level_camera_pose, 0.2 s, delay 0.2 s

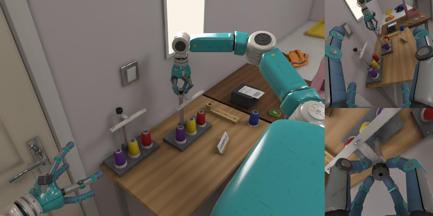R 49 585 959, -2 100 2, -78 -2 63, 29, tips 0 -24 122, 24 0 123, 0 19 122, -20 0 122. L -235 496 442, 57 11 82, 79 -33 -51, 126, tips 0 73 123, 73 0 123, 0 -73 123, -73 0 123. Base. Camera 821, -3 58 82, 100 5 0
R512646490498600502422498563029t500500500i500500500m500500500r500500500 L441624361557511582579467449126t500500500i500500500m500500500r500500500 B500500500

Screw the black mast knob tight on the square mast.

R512646490499600501424498565024t500503501i496500500m500497501r503500501
